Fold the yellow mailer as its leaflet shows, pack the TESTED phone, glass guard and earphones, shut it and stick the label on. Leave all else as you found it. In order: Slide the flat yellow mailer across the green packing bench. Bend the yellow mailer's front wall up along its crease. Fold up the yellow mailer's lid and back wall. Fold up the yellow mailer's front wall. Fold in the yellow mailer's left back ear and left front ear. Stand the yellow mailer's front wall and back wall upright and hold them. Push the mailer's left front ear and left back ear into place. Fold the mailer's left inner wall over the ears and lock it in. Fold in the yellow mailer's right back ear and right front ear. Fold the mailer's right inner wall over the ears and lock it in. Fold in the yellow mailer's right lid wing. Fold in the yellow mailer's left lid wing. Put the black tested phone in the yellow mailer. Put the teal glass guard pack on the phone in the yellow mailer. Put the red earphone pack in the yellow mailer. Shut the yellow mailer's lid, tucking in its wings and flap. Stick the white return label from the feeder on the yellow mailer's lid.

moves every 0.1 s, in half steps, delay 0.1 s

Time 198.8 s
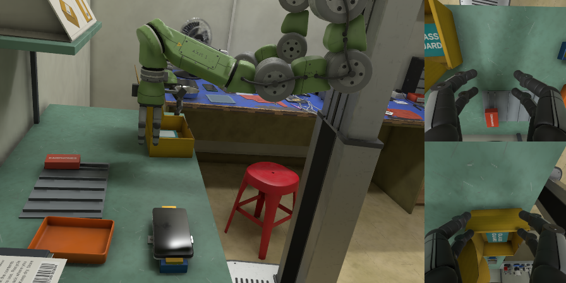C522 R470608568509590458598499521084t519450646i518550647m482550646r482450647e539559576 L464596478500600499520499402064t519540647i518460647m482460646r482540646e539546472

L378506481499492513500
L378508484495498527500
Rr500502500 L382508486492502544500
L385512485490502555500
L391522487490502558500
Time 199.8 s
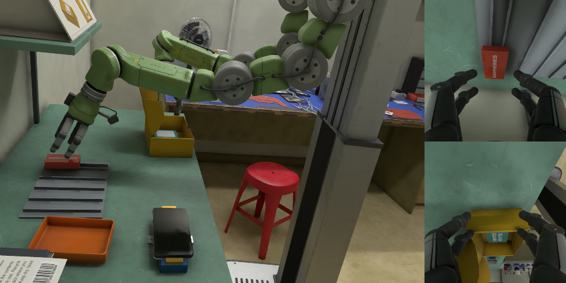C522 R470608568510590458598499521084t519450646i518550647m482550646r482450646e539559576 L415607472455589492524503403064t519540647i518460647m482460646r482540646e521552473

Rm500493502
Rr500502501
Rr500502501 L501500498
hold
Rm500494502 L501504498
L501508498501500498500
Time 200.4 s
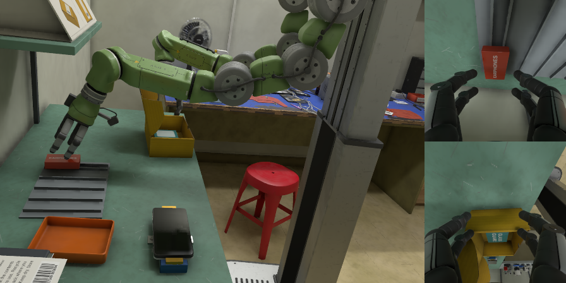C522 R470608568510590458598499521084t519450646i518550647m482550646r482450647e539559576 L415608472454589492523503403064t519540647i518460647m482460646r482540646e521552473

L500510500500500496500
L500508500
L500510500502500497500
L501512498501500494500
L501516498501500491500
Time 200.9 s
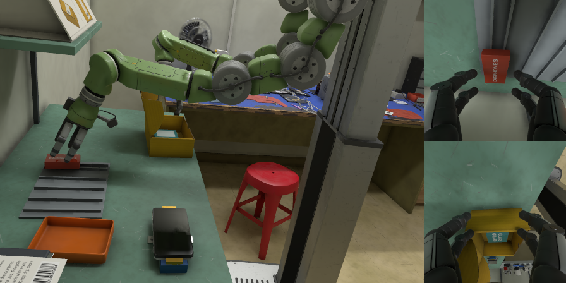C522 R470608568510590458598499521084t519450646i518550647m482550647r482450647e539559576 L415610472457590493524503403064t519540647i518460647m482460646r482540646e520552473

L500520500503500488500
L500524500503500483500
L498524499503500480500
L497524498504500474500
Rr500501501 L497520498506500468500
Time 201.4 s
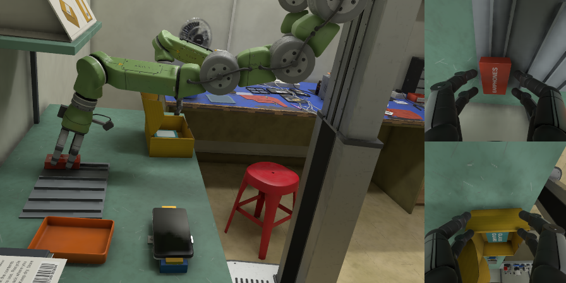C522 R470608568510590458598499521084t519450646i518550647m482550647r482450647e539559576 L416616472471595494524502403064t519540647i518460647m482460646r482540646e512547473

Rm500494501 L499510497506500475500
hold
hold
L503498499500500500500
hold
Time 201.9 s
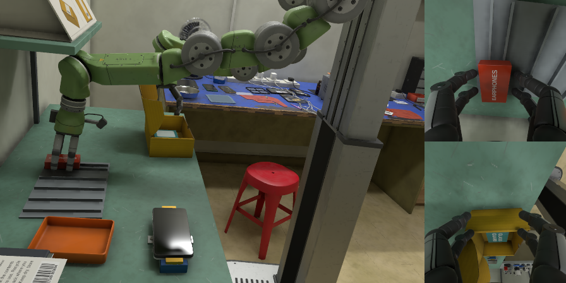C522 R470608568509590458598500521084t519450646i518550647m482550646r482450647e539559576 L416619472484599497524501403064t519540647i518460647m482460646r482540646e500536472

Rr500501500 Lt500496500i500504500m500504500r500496500
Lt500490500i500510500m500510500r500491500
Lt500488500i500512500m500512500r500488500
Rr500501500 Lt500488500i500512500m500512500r500488500
Lt500492500m500512500r500488500
